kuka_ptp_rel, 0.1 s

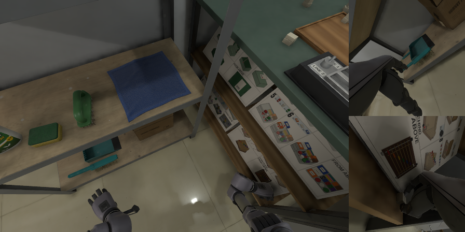R joints -7 9 33 -43 -78 113, 65 -502 131, -63 -21 -75, -5 -95 31, 8, tips 15 30 124, 22 63 125, 5 44 74, -11 40 66, -27 37 60. L joints -34 4 123 146 57 -149, 276 281 303, -1 34 -94, -92 -37 -12, 96, tips 15 12 123, 26 -105 124, 5 -106 125, -16 -106 122, -40 -102 103. Torso joints 32. Base. Head -17 64. Camera 220 -18 1125, 43 -13 -90, -29 -96 0

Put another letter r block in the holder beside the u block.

R: GRIP(6.7)
R: SET_thumb({thumb_x 0.3, thumb_y -1.2, thumb_z -0.4})
R: SET_ring({ring_x 0.0, ring_y -0.2, ring_z -0.9})
L: PTP_REL {A1 0.02, A2 0.05, A3 0.00, A4 0.03, A5 0.03, A6 0.01}
